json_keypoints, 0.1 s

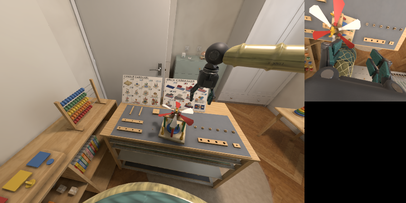R 645 -103 367, -2 1 -100, -3 -100 -1, 80. Base. Camera 133 24 701, 76 22 -61, 28 -96 0
{"arm": {"points": [647.3, -104.2, 486.8, 646.7, -53.0, 367.4, 643.4, -152.9, 366.4]}, "base": [0.0, 0.0, 0.000]}

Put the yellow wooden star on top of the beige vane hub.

{"arm": {"points": [637.9, -140.5, 489.6, 636.7, -90.0, 369.8, 633.5, -189.8, 369.4]}}
